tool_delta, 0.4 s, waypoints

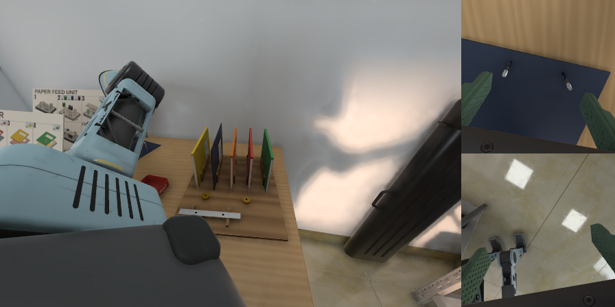R 475 222 -218, 0 100 0, 56 0 -83, 110. L -433 325 619, -1 100 -1, -41 -2 -91, 96. Base. Head 56 33. Camera 408, 0 54 84, 100 0 0

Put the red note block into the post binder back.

R500500500 L539512515498517541500 B500500500
